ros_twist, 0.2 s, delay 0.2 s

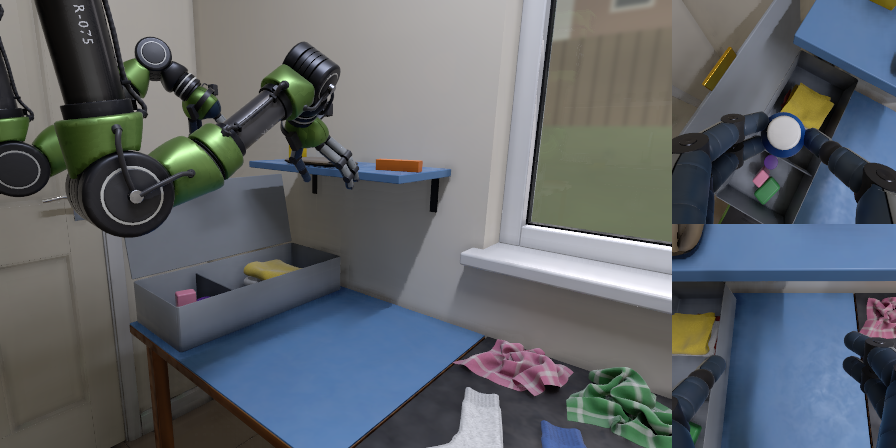R 550 -185 372, 58 1 -81, 6 -100 3, 100, tips 0 -59 145, 12 58 147, -12 58 147. L 517 148 423, 51 20 -84, 38 -92 1, 29, tips 0 24 145, 12 -21 146, -12 -23 147. Base. Camera -89 -759 467, 74 64 -22, 66 -76 1

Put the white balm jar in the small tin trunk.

right_twist: {linear: {x: 0.131, y: -0.086, z: 0.114}, angular: {x: -0.07, y: 0.06, z: 0.12}}
right_gripper: {position: 0.110}
right_thumb: {thumb_x: 0.000, thumb_y: -0.012, thumb_z: 0.000}
right_index: {index_x: 0.000, index_y: 0.011, index_z: 0.000}
right_middle: {middle_x: 0.000, middle_y: 0.011, middle_z: 0.000}
left_twist: {linear: {x: -0.080, y: 0.017, z: -0.180}, angular: {x: 0.00, y: 0.05, z: 0.33}}
left_gripper: {position: 0.014}
left_thumb: {thumb_x: 0.000, thumb_y: 0.000, thumb_z: 0.000}
left_index: {index_x: 0.000, index_y: 0.000, index_z: 0.000}
left_middle: {middle_x: 0.000, middle_y: 0.000, middle_z: 0.000}
cmd_vel: {linear: {x: 0.000, y: 0.000}, angular: {z: 0.00}}
